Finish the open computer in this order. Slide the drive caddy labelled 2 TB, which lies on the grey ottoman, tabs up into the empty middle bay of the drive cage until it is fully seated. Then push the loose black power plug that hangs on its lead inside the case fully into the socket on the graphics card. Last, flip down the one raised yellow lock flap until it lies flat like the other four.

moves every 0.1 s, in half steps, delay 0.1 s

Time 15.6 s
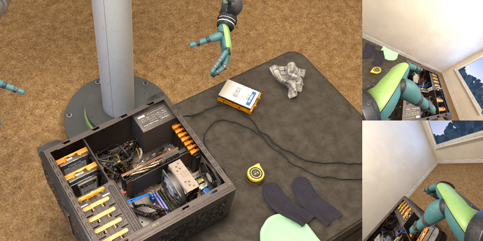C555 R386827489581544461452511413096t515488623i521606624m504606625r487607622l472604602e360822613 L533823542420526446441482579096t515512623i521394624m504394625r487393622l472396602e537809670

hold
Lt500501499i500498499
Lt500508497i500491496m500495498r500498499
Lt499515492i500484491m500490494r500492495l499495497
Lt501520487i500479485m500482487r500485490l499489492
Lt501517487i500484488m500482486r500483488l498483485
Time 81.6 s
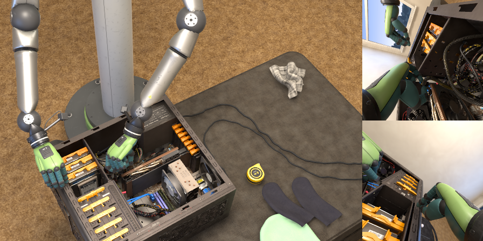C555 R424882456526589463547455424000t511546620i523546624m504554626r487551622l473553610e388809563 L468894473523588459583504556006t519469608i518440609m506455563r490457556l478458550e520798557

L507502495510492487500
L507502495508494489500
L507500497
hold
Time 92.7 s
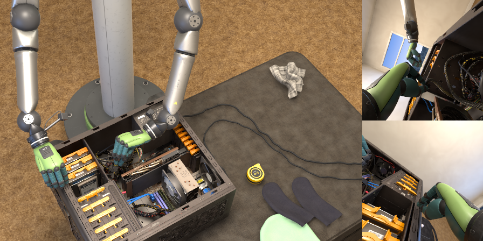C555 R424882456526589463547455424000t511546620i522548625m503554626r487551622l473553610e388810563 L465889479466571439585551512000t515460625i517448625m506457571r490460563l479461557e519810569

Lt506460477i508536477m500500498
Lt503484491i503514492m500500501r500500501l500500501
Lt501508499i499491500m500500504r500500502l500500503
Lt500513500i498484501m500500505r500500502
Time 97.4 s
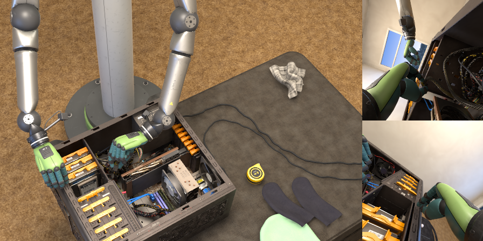C555 R424882456526589463547455424000t511546620i522548625m503554626r487551622l473553610e388810563 L463890477471573438587547515003t515464623i516438625m507455563r490459556l478459551e516810568

L505500495516486488500
L507500493521482485500
L508500491521482483500
L509502491521480483500
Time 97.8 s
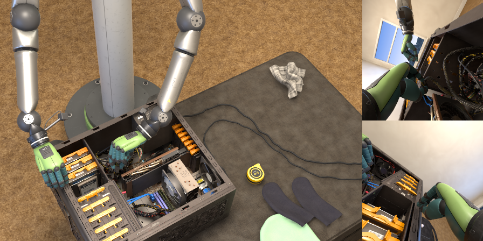C555 R424882456526589463547455424000t511546620i522548625m503554626r487551622l473553610e388810563 L465891476484582444589536528002t515464623i516438625m507455563r490457556l478459551e524808568

L509502491523480483500
L511502492523480483500
L516504488521478483500
L520510487521478481500t506460476i511549467
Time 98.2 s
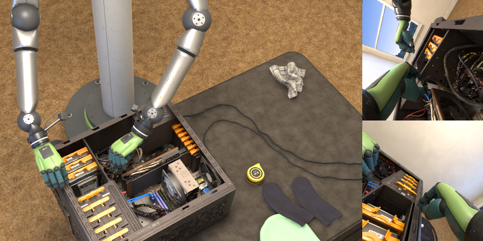C555 R424882456526589463547455424000t511546620i522548625m503554626r487551622l473553610e388810564 L467892475502590457587520546002t516463623i515437625m507455563r490457556l478459551e525798558

L525512484519478481500
L523510483515482484500
L521504485512486488500
L514500488
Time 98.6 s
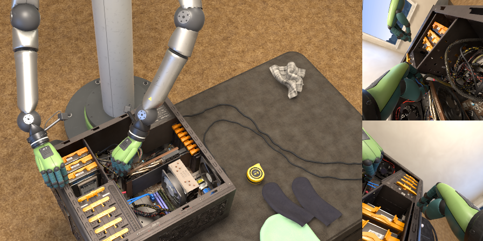C555 R424882456526589463547455424000t511546620i522548625m503554626r487551622l473553610e389809563 L471894474517594471581504559001t519462622i515436625m507455563r490457556l478459551e515788549

L509498491501496496500t502463477i512551466
hold
hold
L505500495503508496500t500463477
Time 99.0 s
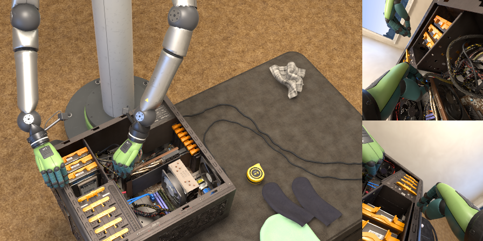C555 R424882456526589463547455424000t511546620i522548625m503554626r487551622l473553610e389809563 L472895473519594473579501561001t520462622i515436625m507455563r490457556l478459551e514787548

L505502493505516493500
L508502489506518491500
L508500491505518493500t499463478i512551465
hold
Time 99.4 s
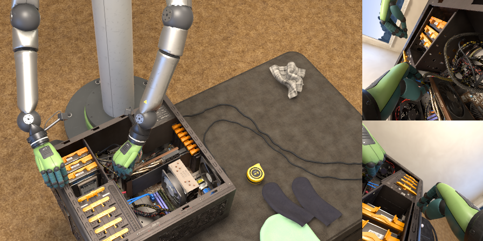C555 R424882456526589463547455424000t511546620i522548625m503554626r487551622l473553610e388810564 L473895472521594474585496552001t521461622i515436625m507455563r490457556l478459551e507786547

L505500495501504496500
L505500495t497464478i512552464
hold
L507498495500500500500
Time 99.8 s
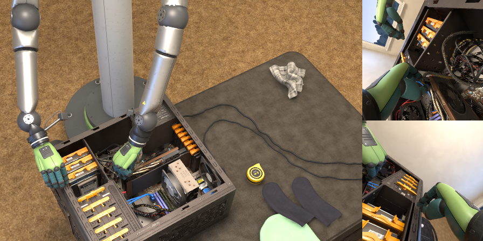C555 R424882456526589463547455424000t511546620i522548625m503554626r487551622l473553610e388810563 L473896472521594474587494549000t521461622i515435625m507455563r490457556l478459551e506786547

L507498495497506504500
L509500495495514505500t496465479
L509500493493516507500e521528518
L511498492493514507500e517528519
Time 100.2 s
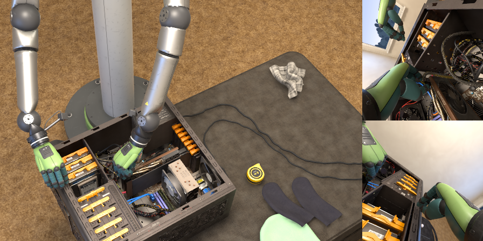C555 R424882456526589463547455424000t511546620i522548625m503554626r487551622l473553610e388810563 L473896472517594471590498544000t520461622i515435625m507455563r490457556l478459551e509790549

L513500494495508503500
L511500496498504500500
Lt495466480i512553463
hold
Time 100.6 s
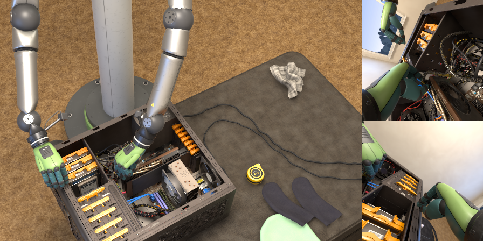C555 R424882456526589463547455424000t511546620i522548625m503554626r487551622l473553610e388810563 L473896471512594468592501539000t520460622i515435625m507455563r490457556l478459551e510792551

hold
L509500495
L509502495t494466480i511554463
L507504495
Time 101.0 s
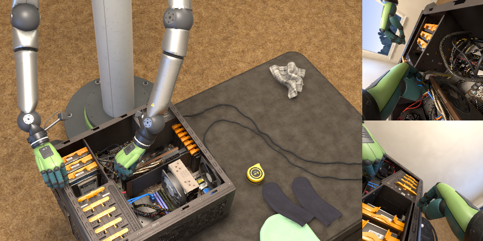C555 R424882456526589463547455424000t511546620i522548625m503554626r487551622l473553610e388810563 L473896471512594468592501539000t520460622i515434625m507455563r490457556l478459551e510792551

L509504495
L509504495t495468481i511555462
hold
L509502495
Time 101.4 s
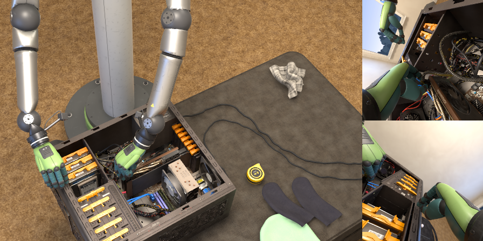C555 R424882456526589463547455424000t511546620i522548625m503554626r487551622l473553610e388810563 L473897471512594468592501539000t518459621i515433625m507455563r490457556l478459551e508793552

Lt495469482i511556461
hold
hold
L511500498
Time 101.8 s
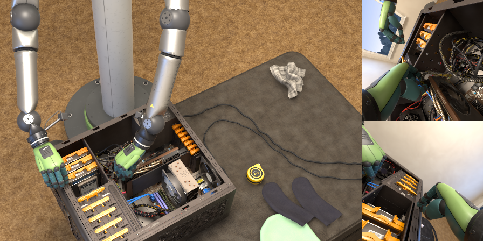C555 R424882456526589463547455424000t511546620i522548625m503554626r487551622l473553610e388810563 L473897471512594468592501539000t517459621i515433625m507455563r490457556l478459551e508794552

L512500498
L512502498
L514502498
L514502498t496471483
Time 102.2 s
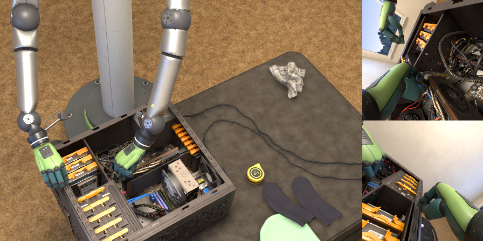C555 R424882456526589463547455424000t511546620i522548625m503554626r487551622l473553610e388810563 L473897472512594468592502539000t515458621i515432625m507455563r490457556l478459551e509793552

L514502498
L516502501
Lt498473485
hold
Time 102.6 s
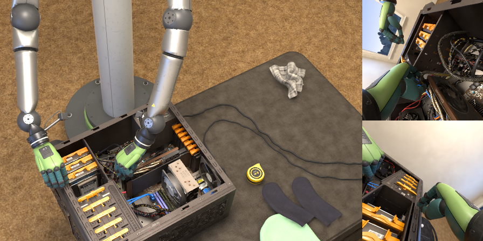C555 R424882456526589463547455424000t511546620i522548625m503554626r487551622l473553610e388809563 L474897472512594468592502539000t514456620i515430625m507455563r490457556l478459551e511793552

hold
Lt497479489i509554469
L513500496t496482491i508552472
L511498496t496484492i508551474
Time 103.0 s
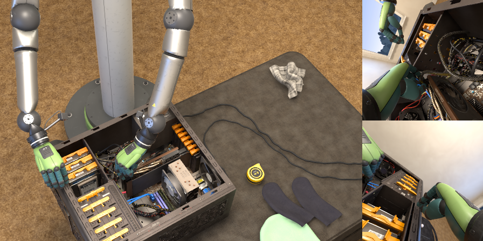C555 R424882456526589463547455424000t511546620i522548625m503554626r487551622l473553610e388809563 L474897472512594468592502539000t514456621i516430625m507455563r490457556l478459551e511793551

Lt496485493i507549475
L511498496t496485493i507548476
L511498494t496485493i507547477
Lt496485493
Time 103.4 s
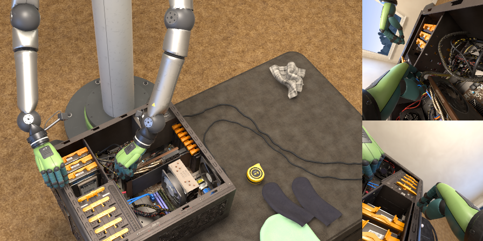C555 R424882456526589463547455424000t511546620i522548625m503554626r487551622l473553610e388810563 L473896472512594468592502539000t514459622i516433625m507455563r490457556l478459551e511792551

Li507545477
Li507544478
Li507543477
Lt496480492i507542478
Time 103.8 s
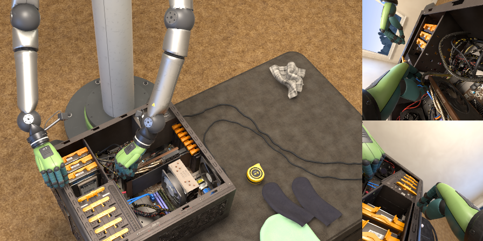C555 R424882456526589463547455424000t511546620i522548625m503554626r487551622l473553610e388810563 L473896472512594468592502539002t514462623i516436625m507455563r490457556l478459551e511792551

L515502496500498498500
L514502498498494500500
L514504498498490500500
L514504498498488500500
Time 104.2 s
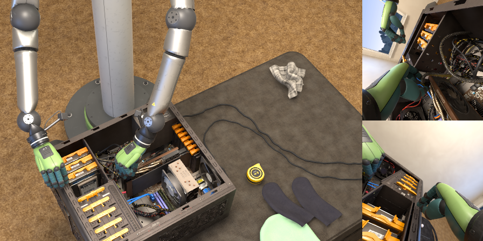C555 R424882456526589463547455424000t511546620i522548625m503554626r487551622l473553610e388810563 L473896472513594468590502543003t514463623i516437625m507455563r490457556l478459551e513791551

L514506498498490500500
L514508500498492502500t496478490
L512508500498494500500
L512510498
